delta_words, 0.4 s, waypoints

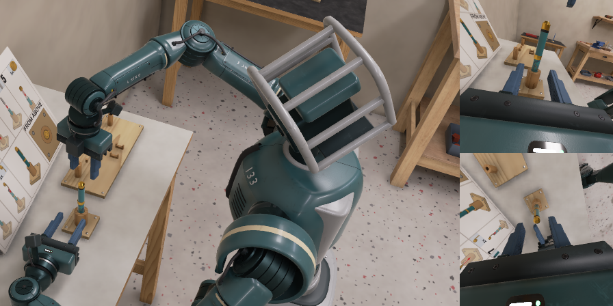R -152 971 917, 0 100 0, 90 0 -43, 44. L -171 1089 854, 24 0 97, 97 -1 -24, 44. Base. Camera 2048, 13 68 72, 98 -18 0

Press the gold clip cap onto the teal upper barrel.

R right 24 up 34 away 21 tipaway 0 L left 5 up 11 near 23 tipaway 0 B500500500
